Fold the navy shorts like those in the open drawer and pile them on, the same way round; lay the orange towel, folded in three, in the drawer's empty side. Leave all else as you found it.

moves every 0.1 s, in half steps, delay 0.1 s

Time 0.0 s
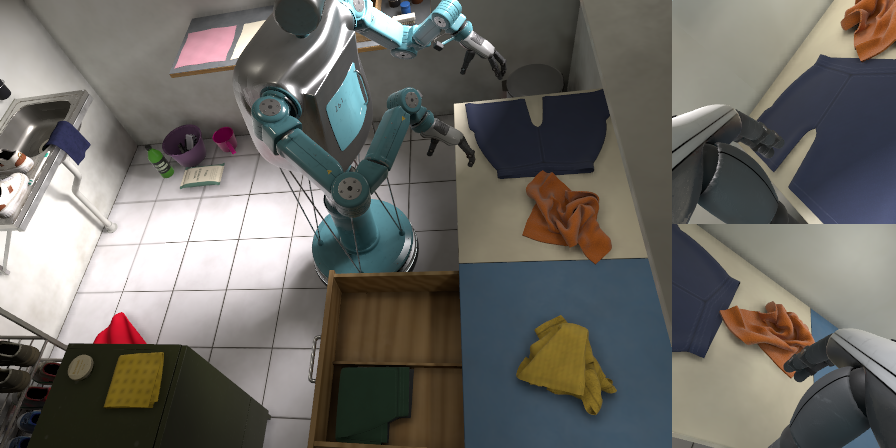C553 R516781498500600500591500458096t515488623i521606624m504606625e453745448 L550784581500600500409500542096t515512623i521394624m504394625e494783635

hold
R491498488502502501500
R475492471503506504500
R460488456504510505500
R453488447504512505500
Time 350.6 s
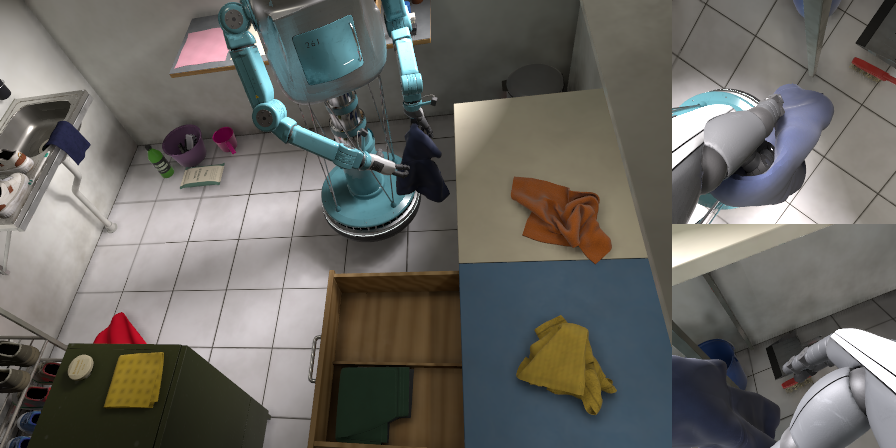C553 R471842558528563573573536441096t515488623i521603625m504606626e381772567 L491847577474563427481422440000t554400578i523453556m505454555e490780667

R500482500e507478513 L502482501e501476498
R500488500e503490511 L502488501e501488498
Re501500507
hold
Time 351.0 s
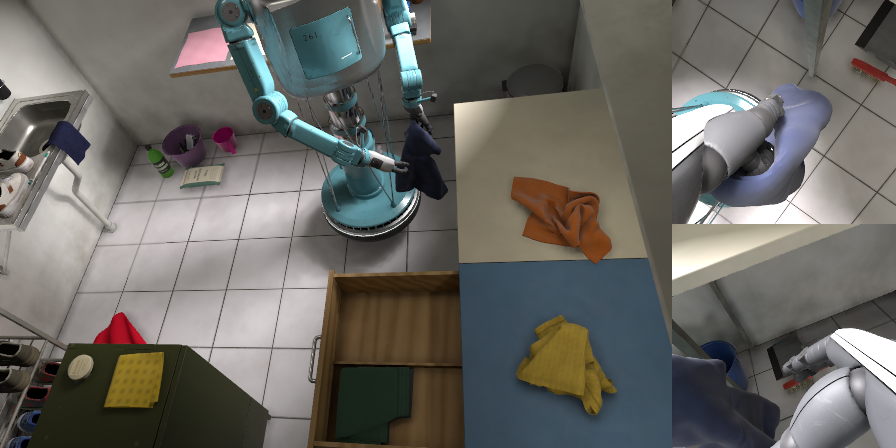C553 R471839559528563573573536441096t515488623i521603625m504606626e383770569 L491844577474563427481422440000t554400578i523453556m505454555e490777666

hold
hold
hold
hold
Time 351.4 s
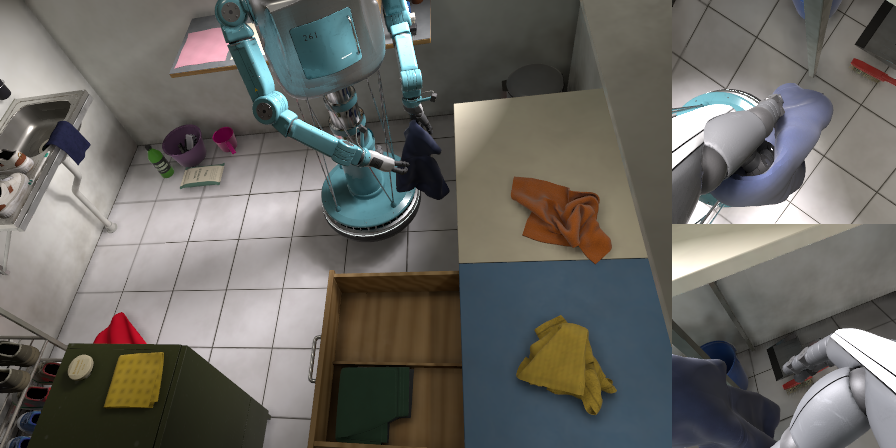C553 R471839559528563572573536441096t515488623i521603625m504606626e382770569 L491844577474563427481422440000t554400578i523453556m505454555e490777667

hold
hold
hold
hold
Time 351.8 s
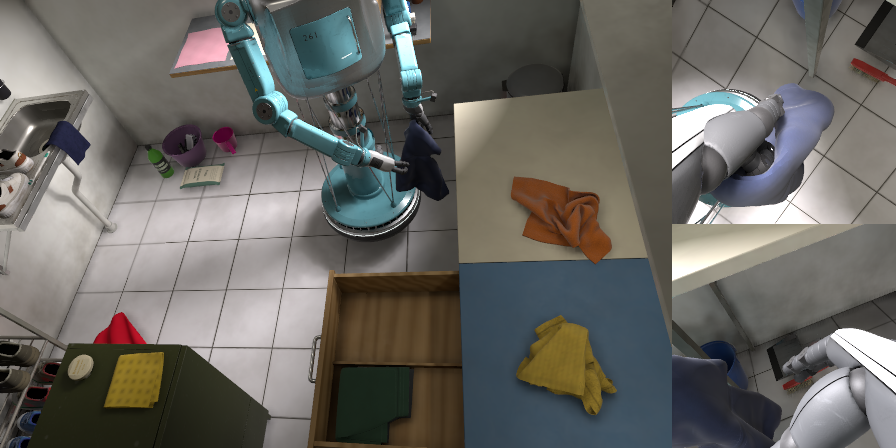C553 R471839558528563572573536441096t515488623i521603625m504606626e382770569 L491844577474563427481422440000t554400578i523453556m505454555e490777667

hold
hold
hold
hold
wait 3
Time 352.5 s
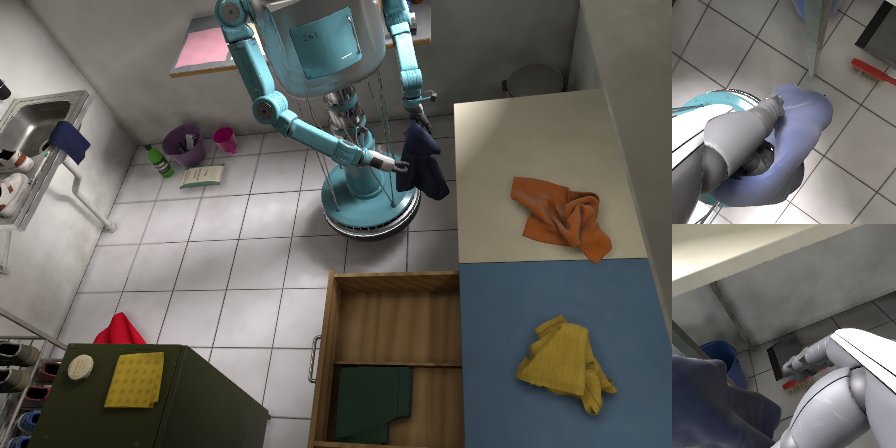C553 R471839558528563572573536441096t515488623i521603625m504606626e382770569 L491844577474563427481422440000t554400578i523453556m505454555e490777667

hold
hold
hold
hold
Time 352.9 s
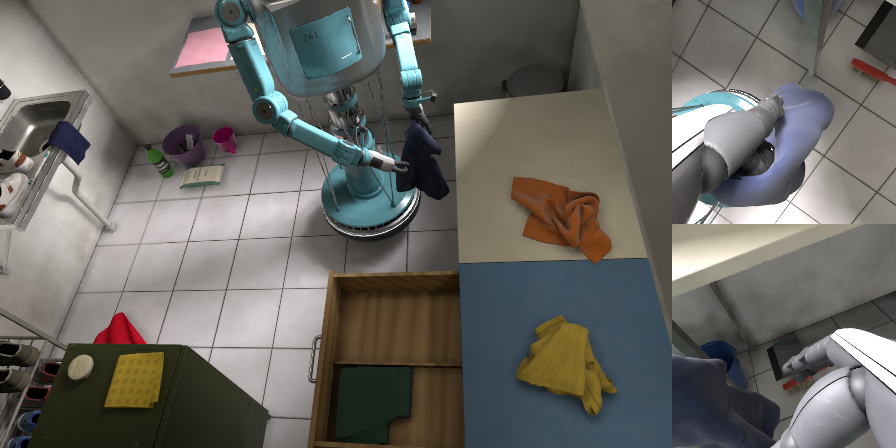C553 R471839558528563572573536441096t515488623i521603625m504606626e382770569 L491844577474563427481422440000t554400578i523453556m505454555e490777667

hold
hold
hold
hold
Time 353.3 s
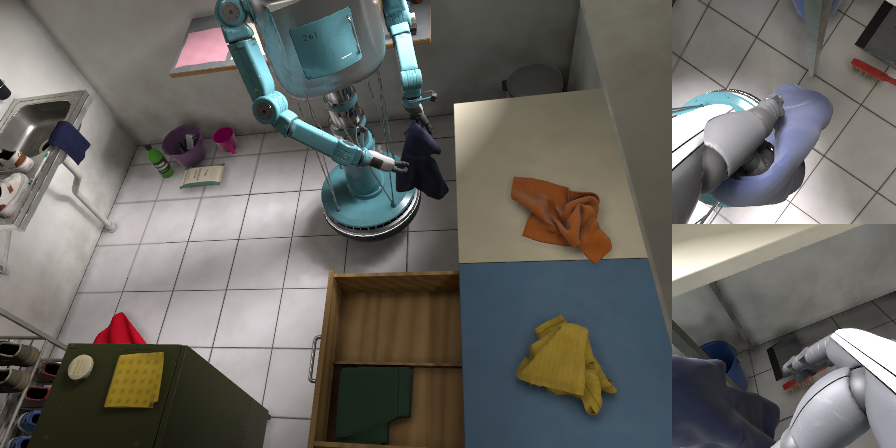C553 R471839558528563572573536441096t515488623i521603625m504606626e382770569 L491844577474563427481422440000t554400578i523453556m505454555e490777667

hold
hold
hold
hold
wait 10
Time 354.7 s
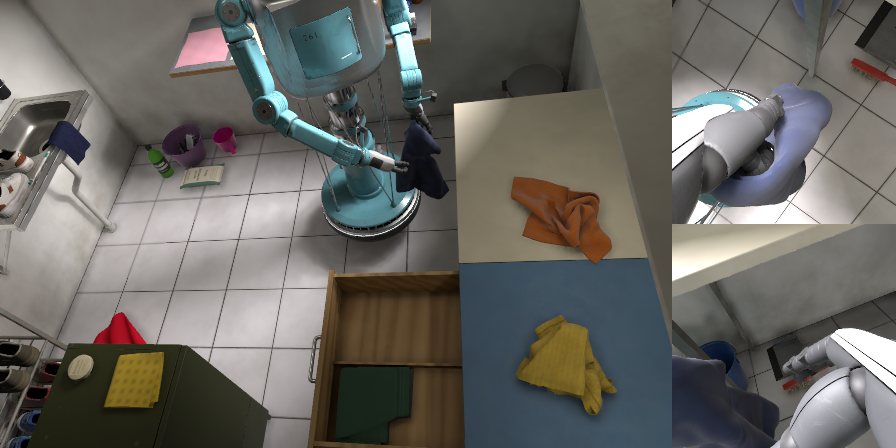C553 R471839558528563572573536441096t515488623i521603625m504606626e382770569 L491844577474563427481422440000t554400578i523453556m505454555e490777667

hold
hold
hold
hold
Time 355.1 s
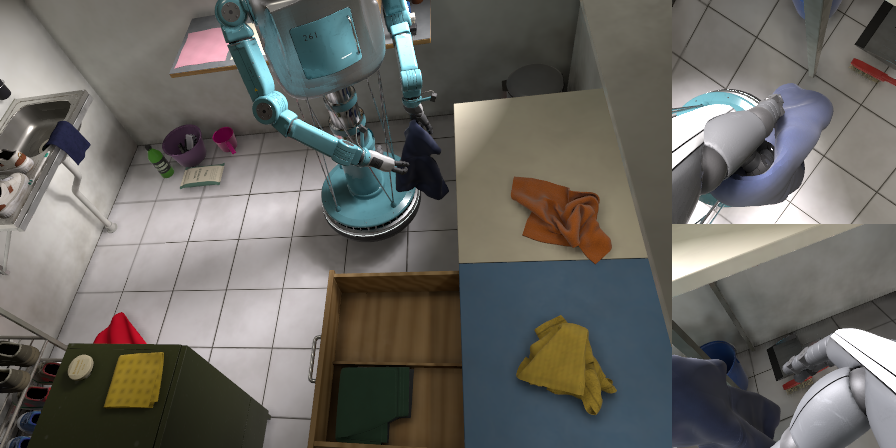C553 R471839558528563572573536441096t515488623i521603625m504606626e382770569 L491844577474563427481422440000t554400578i523453556m505454555e490777667

hold
hold
hold
hold
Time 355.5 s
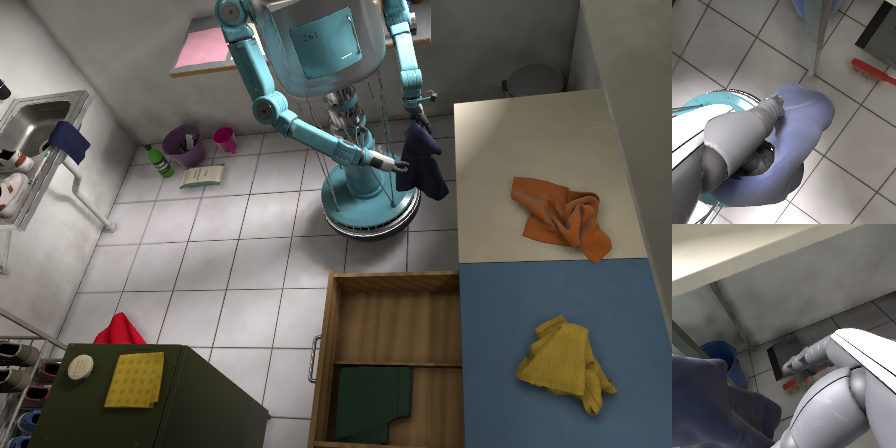C553 R471839558528563572573536441096t515488623i521603625m504606626e382770569 L491844577474563427481422440000t554400578i523453556m505454555e490777667

hold
hold
hold
hold
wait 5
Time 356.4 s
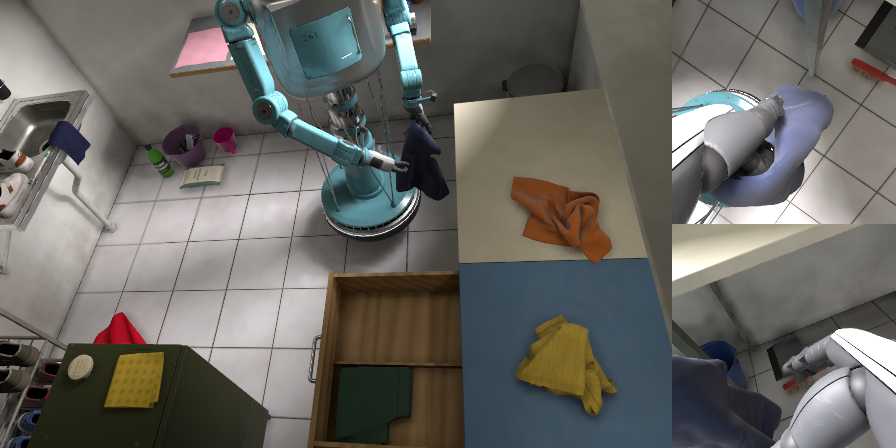C553 R471839558528563572573536441096t515488623i521603625m504606626e382770569 L491844577474563427481422440000t554400578i523453556m505454555e490777667

hold
hold
hold
hold
